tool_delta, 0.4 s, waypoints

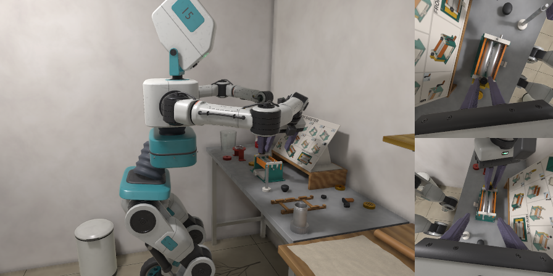R 300 362 1260, -14 83 54, 97 0 25, 82. L 271 423 1431, 0 100 0, -76 0 -65, 26. Base. Camera 536, 0 24 97, 100 1 0

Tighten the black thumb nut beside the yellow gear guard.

R500500500 L500500500500500398500 B500500500
